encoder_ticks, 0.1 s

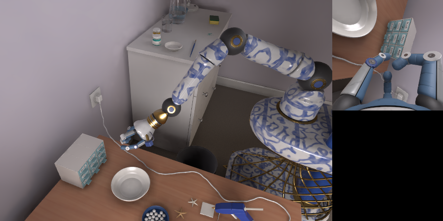R joints -10 67 27 83 3 -14 5, 678 376 119, 59 52 -62, 78 -15 61, 10, tips 0 0 147, 16 10 108, -17 10 108. Torso joints 358. Camera 315 898 838, 26 -72 -65, -93 -37 4
1937,2807,2359,2987,2079,1884,2101,10,0,0,147,16,10,108,-17,10,108,358

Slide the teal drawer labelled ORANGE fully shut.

1945,2755,2359,3031,2102,1920,2114,10,0,-1,147,16,10,109,-17,10,108,358
